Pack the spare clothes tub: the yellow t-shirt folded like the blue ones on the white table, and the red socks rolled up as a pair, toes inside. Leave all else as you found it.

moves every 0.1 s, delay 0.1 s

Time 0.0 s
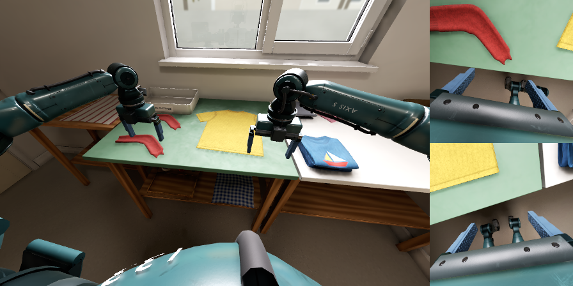C541 R540587333500600499598500479110e598542286 L433588357500600500598500479110e386544299 E512540

hold
E492509
E475530
E457550
E452555
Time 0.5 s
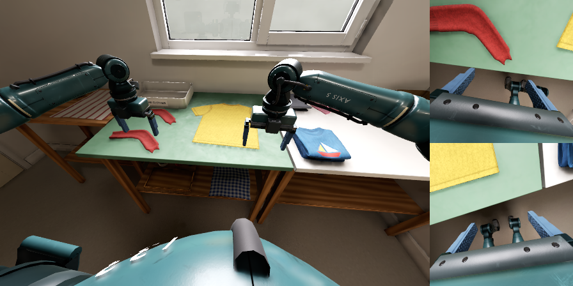C544 R534586335500600499599500485110e595540292 L426586354500600500599500485110e382542293 E509544

E465540
hold
hold
hold
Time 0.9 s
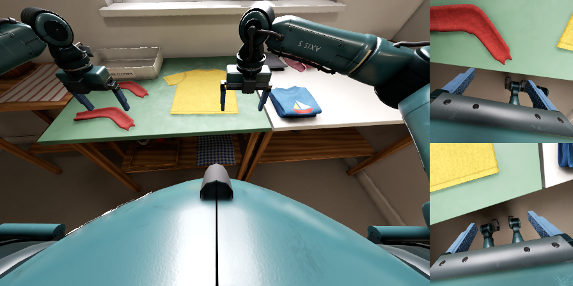C554 R519582341500600499600500499110e584537307 L409583344500600500600500499110e374539278 E500554

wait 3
E501499
E513485
E531466
E542454
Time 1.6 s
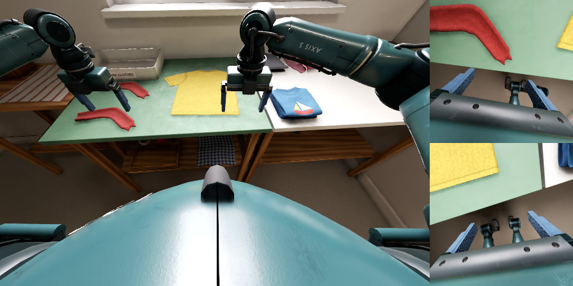C552 R521583340500600499600500497110e586538305 L412583345500600500600500497110e375539280 E502552

E536460
hold
hold
hold
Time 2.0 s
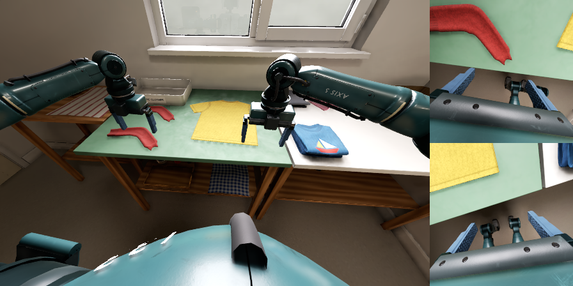C543 R536586335500600499599500483110e596541290 L428587355500600500599500483110e383542295 E510543

hold
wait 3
B504502498
B513506493
B525511486
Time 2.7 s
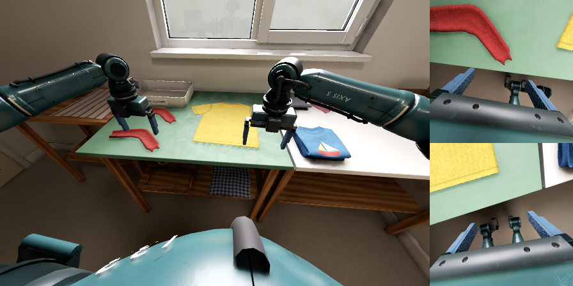C543 R537586334500600499598500482110e596541290 L429587355500600501598500482110e384543296 E510543

B536516480
B545520476
B552523472
B557525469
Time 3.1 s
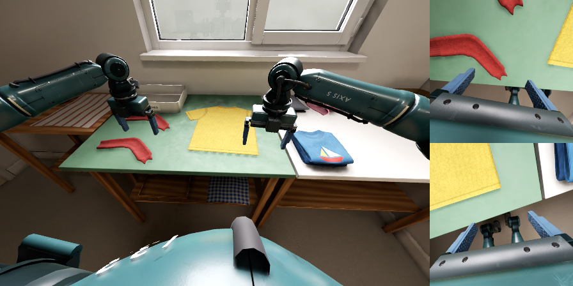C543 R537586334500600499598500482110e596541290 L429587355500600501598500482110e384543296 E510543

B559525468
B558525469
B554524470
B548521473
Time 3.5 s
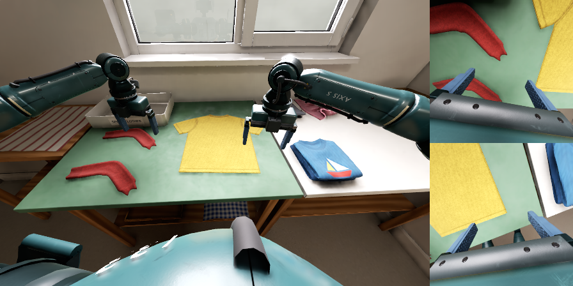C543 R537586334500600499598500482110e596541291 L429587355500600500598500482110e384543300 E510543

B540517478
B530513484
B518509490
B507504495
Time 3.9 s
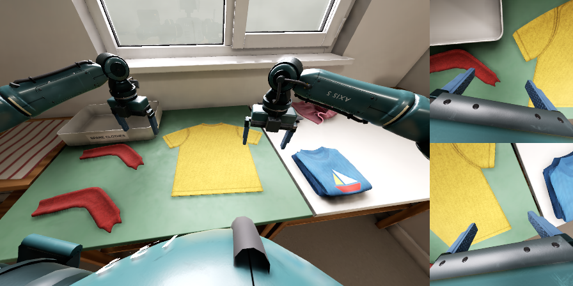C543 R537586334500600499598500482110e596541289 L429587355500600500598500482110e384543296 E510543

hold
hold
hold
hold
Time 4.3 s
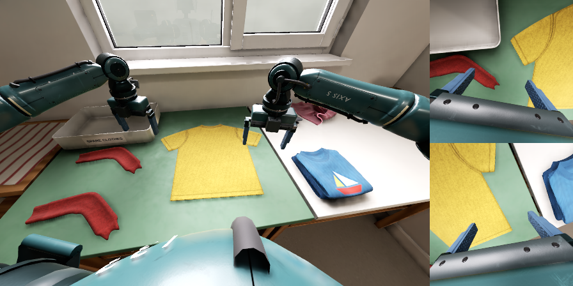C543 R537586334500600499598500483110e596541290 L429587355500600500598500482110e384543296 E510543

hold
R493502497500504500496 L501502501500502500496
R485504495500508500491 L503504503500504500491
R480506493500510500500 L504506504500506500500
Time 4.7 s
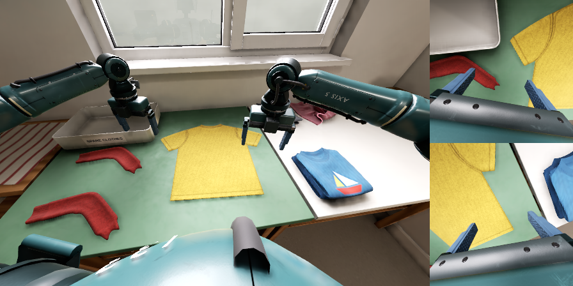C543 R535587333500600499598500479105e595541290 L429587356500600500598500480104e384543296 E510543

R478506492500511500494 L504506504500507500494
R476507491500513500500 L505506504500507500500
R473507491500514500493 L505507505500508500493
R471508490500515501500 L505508506500509500500
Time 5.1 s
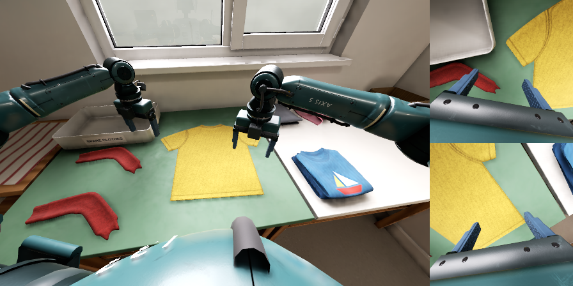C543 R525590330501600499592499461091e590542293 L432590357500600500596500470091e385544298 E510543

R469509489500516501493 L505509506500509500493
R468509488500517500500 L506509506500510500500
R466509488500518500492 L506509506500510500492
R466510488500518500500 L506509507500510500500
